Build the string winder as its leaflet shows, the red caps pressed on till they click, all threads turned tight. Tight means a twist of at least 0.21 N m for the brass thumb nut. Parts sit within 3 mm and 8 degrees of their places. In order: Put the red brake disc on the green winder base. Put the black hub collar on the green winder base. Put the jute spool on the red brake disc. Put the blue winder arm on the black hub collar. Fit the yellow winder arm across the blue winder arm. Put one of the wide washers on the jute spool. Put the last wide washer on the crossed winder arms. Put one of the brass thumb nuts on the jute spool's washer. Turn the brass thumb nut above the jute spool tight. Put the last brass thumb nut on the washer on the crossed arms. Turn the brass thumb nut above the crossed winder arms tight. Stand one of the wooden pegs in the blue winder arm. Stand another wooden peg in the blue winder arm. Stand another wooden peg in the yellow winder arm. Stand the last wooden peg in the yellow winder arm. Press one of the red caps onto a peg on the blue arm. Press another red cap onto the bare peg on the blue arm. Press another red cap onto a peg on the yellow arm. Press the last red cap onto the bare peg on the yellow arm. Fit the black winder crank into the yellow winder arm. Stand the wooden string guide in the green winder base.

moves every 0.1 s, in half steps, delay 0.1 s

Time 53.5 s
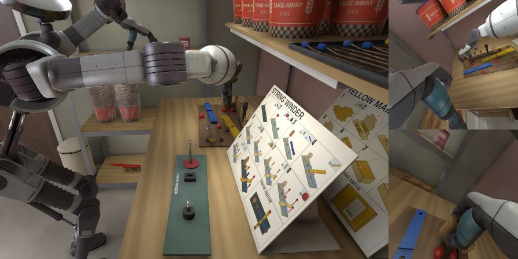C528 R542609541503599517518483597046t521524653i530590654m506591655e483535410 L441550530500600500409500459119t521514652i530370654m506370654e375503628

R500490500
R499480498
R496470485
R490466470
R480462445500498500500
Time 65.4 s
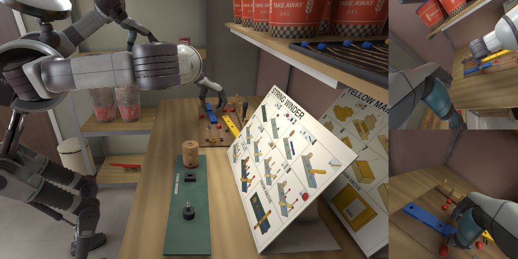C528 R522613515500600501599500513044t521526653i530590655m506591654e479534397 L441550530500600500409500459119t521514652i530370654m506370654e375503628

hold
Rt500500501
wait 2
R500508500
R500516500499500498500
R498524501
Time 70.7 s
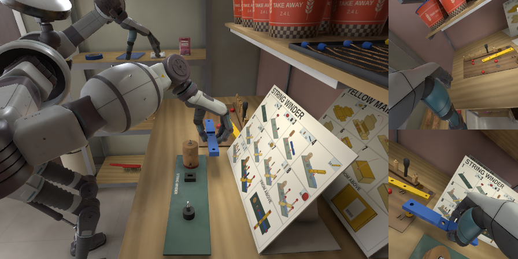C528 R516595407501600500600499499023t521535653i530578655m506580654e407557322 L441550530500600500409500459119t521514652i530370654m506370654e375503628

R483494377500504500500e411542475
R476502377e413538481
R470506379t506535487m500489496e413536486
R466510383498502501500
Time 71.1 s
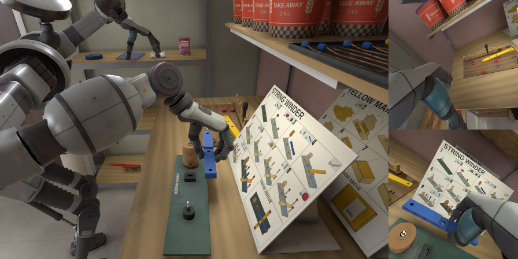C528 R512595380500600500600500497023t521535653i530578655m506580654e388566318 L441550530500600500409500459119t521514652i530370654m506370654e375503628

R465514388
R463518402
R464522417500500500500
R468524436500498500500
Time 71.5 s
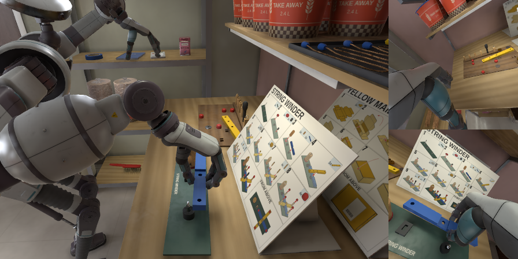C528 R504598358500600500600500496023t522535653i530579655m506580654e372574317 L441550530500600500409500459119t521514652i530370654m506370654e375503628

R475522454e456512501
R482518471
R489512483
R497506492
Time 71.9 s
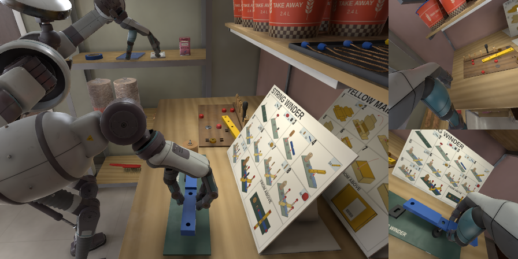C528 R499603349500600500600500497023t522535653i530579655m506580654e365576317 L441550530500600500409500459119t521514652i530370654m506370654e375503628

hold
R500500500
hold
hold
R498500501500498500500
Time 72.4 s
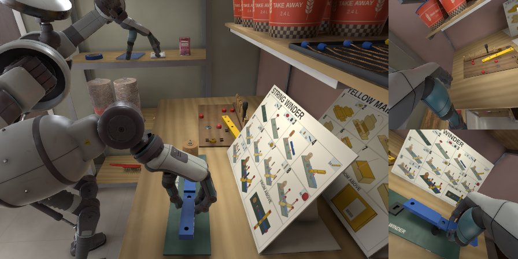C528 R499603348500600500600500497023t522535653i530579655m506580654e365576317 L441550530500600500409500459119t521514652i530370654m506370654e375503628

R497504500
R496506498503498500500
R498508497503498500500
R499510498503498500500
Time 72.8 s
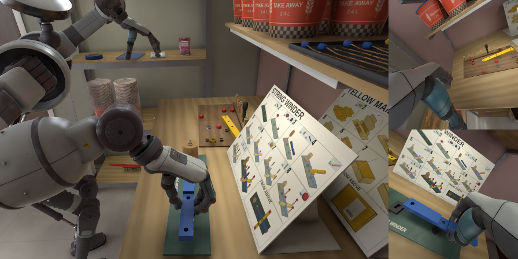C528 R499604348500600501600500499023t522535653i530579655m506580654e364577317 L441550530500600500409500459119t521514652i530370654m506370654e375503628

R498512501
R500512500503500500500
R500510500
R500508500502500499500
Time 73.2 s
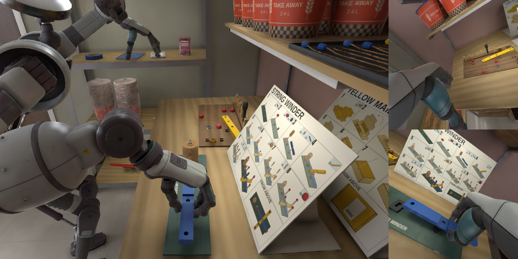C528 R499607348500600503600500499023t522535653i530579655m506580654e364577318 L441550530500600500409500459119t521514652i530370654m506370654e375503628

R500504500502500499500
hold
hold
R500500500
R498502501
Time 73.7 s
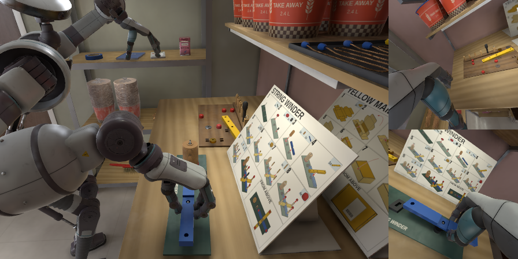C528 R499608348500600503600500499023t522535653i530579655m506580654e363578318 L441550530500600500409500459119t521514652i530370654m506370654e375503628

R498506501
R500508500
R500508500
R500508500
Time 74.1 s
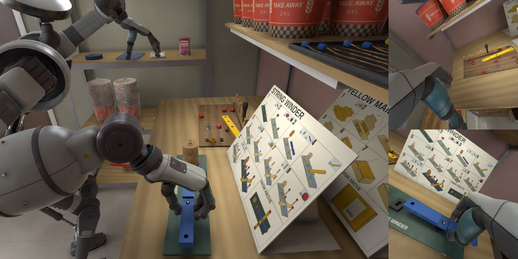C528 R498609348500600503600500499023t522535653i530579655m506580654e363578318 L441550530500600500409500459119t521514652i530370654m506370654e375503628

R500508500
R500508500
R500510500
R500510500
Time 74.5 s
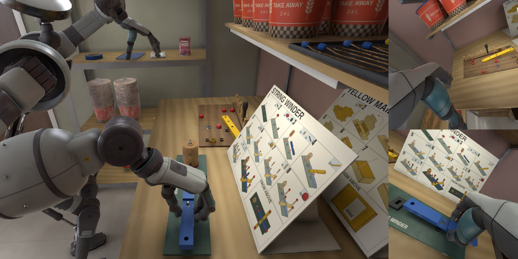C528 R498611348500600503600500499023t522535653i530579655m506580654e362579318 L441550530500600500409500459119t521514652i530370654m506370654e375503628

R500508500
R500508500
R500508500
R500508500t504535487
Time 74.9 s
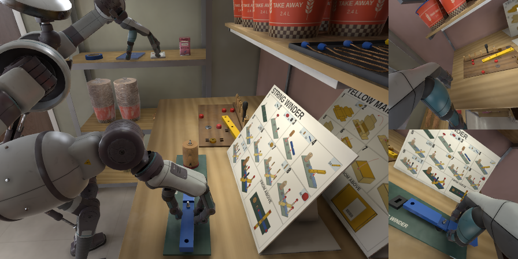C528 R499613348500600503600500499023t522535653i530579655m506580654e362579318 L441550530500600500409500459119t521514652i530370654m506370654e375503628

R500508500e496494498
R500508500
R500500500
R500498500
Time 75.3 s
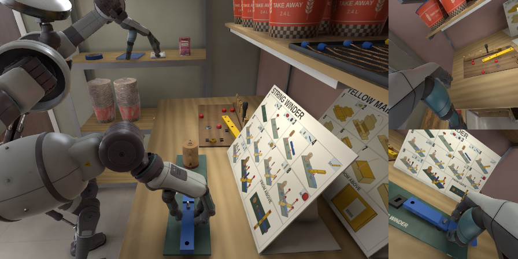C528 R498613348500600503600500499023t521535653i530579655m506580654e362578318 L441550530500600500409500459119t521514652i530370654m506370654e375503628

hold
hold
hold
hold
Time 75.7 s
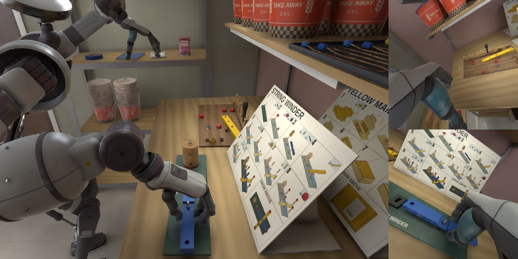C528 R498613348500600503600500499023t521535653i530579655m506580654e362578318 L441550530500600500409500459119t521514652i530370654m506370654e375503628

hold
R500502500
hold
R500504500
R500508500
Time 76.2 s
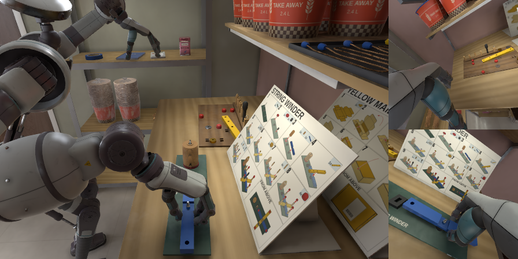C528 R498613348500600503600500499023t521535653i530579655m506580654e362578318 L441550530500600500409500459119t521514652i530370654m506370654e375503628

R500508500
R500500500
hold
hold
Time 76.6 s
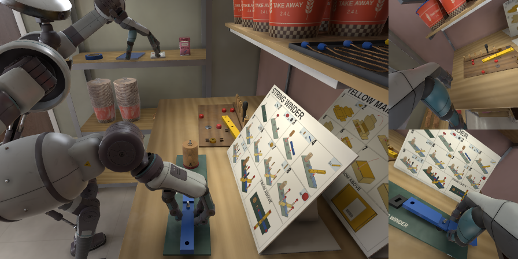C528 R498613348500600503600500499023t521535653i530579655m506580654e362578318 L441550530500600500409500459119t521514652i530370654m506370654e375503628

hold
hold
hold
hold
R500504500
